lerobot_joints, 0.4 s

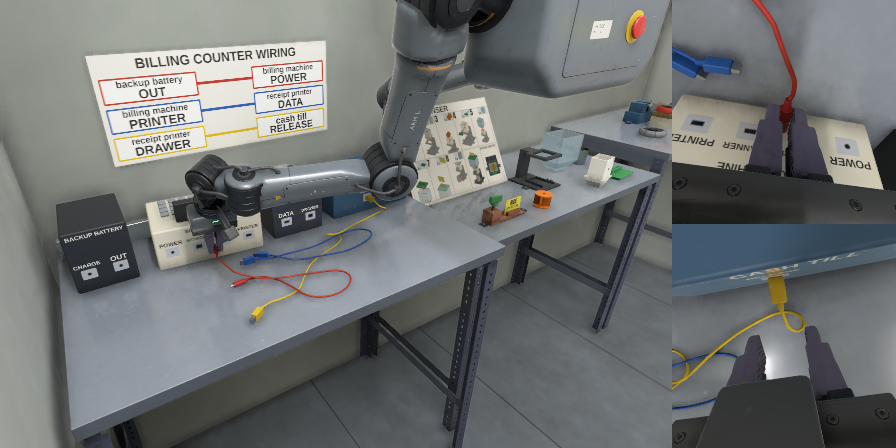R joints 58 4 -92 88 -80 -49 170, 399 49 91, 30 1 -95, 0 -100 -1, 40. L joints 19 -8 72 95 -34 -87 -43, 395 531 71, 38 -4 -93, 10 99 0, 11. Torso joints 587. Base. Camera -463 738 560, 75 -47 -46, -53 -85 -1
{"right_j1.pos": 58.2, "right_j2.pos": 4.3, "right_j3.pos": -92.3, "right_j4.pos": 87.9, "right_j5.pos": -79.8, "right_j6.pos": -48.9, "right_j7.pos": 170.0, "right_grip.pos": 42, "left_j1.pos": 18.6, "left_j2.pos": -8.4, "left_j3.pos": 71.6, "left_j4.pos": 94.9, "left_j5.pos": -34.3, "left_j6.pos": -87.3, "left_j7.pos": -43.1, "left_grip.pos": 11, "t1.pos": 587.1, "forward.pos": 0.0, "left.pos": 0.0, "turn_left.pos": 0.0}

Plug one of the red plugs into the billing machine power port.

{"right_j1.pos": 58.2, "right_j2.pos": 4.3, "right_j3.pos": -92.3, "right_j4.pos": 87.9, "right_j5.pos": -79.8, "right_j6.pos": -48.8, "right_j7.pos": 170.0, "right_grip.pos": 42, "left_j1.pos": 18.2, "left_j2.pos": 1.6, "left_j3.pos": 66.4, "left_j4.pos": 83.9, "left_j5.pos": -31.1, "left_j6.pos": -86.3, "left_j7.pos": -41.6, "left_grip.pos": 0, "t1.pos": 587.2, "forward.pos": -0.1, "left.pos": 0.0, "turn_left.pos": 0.0}
